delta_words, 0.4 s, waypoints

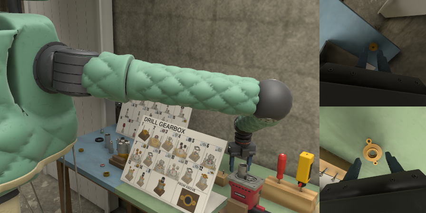R 363 717 1293, -1 100 0, 99 0 14, 65. L -219 713 1919, 0 100 0, 31 0 95, 25. Base. Camera 762, 0 32 95, 100 -1 0

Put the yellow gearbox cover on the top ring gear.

R down 31 away 1 tipright 1 open 8 L right 0 B500500500
